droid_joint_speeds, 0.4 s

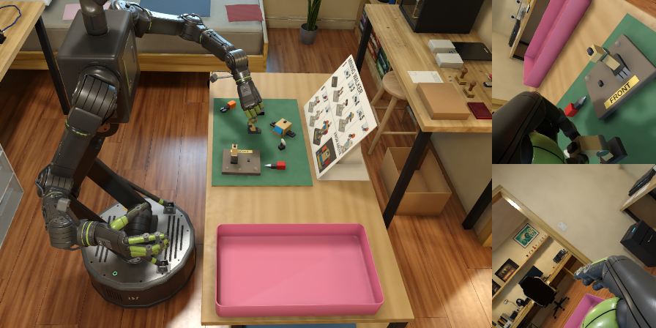R joints -31 11 81 114 115 -57 23, 219 -539 1098, 87 49 4, 49 -87 10, 96, tips 15 -12 123, 21 106 124, 4 106 125, -13 107 122, -28 104 102. L joints 57 40 -70 102 69 -49 -37, 502 70 915, 37 0 -93, -8 100 -4, 3, tips 15 -35 124, 17 -61 125, 6 -45 62, -10 -42 56, -22 -41 51. Torso joints 467. Base. Camera 383 -1183 1963, 6 69 -72, 100 -4 4

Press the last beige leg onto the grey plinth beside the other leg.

[0.00, 0.00, 0.00, 0.00, 0.00, 0.00, 0.00, 0.00, 0.000, 0.000, 0.000, 0.000, 0.000, 0.000, 0.000, 0.000, 0.000, 0.000, 0.000, 0.000, 0.000, 0.000, 0.000, -0.11, -0.23, 0.06, 0.22, -0.99, -0.35, 1.28, 1.00, 0.000, 0.000, 0.000, 0.000, 0.000, 0.000, 0.000, 0.000, 0.000, 0.000, 0.000, 0.000, 0.000, 0.000, 0.000, 0.000, 0.000, 0.000, 0.000]
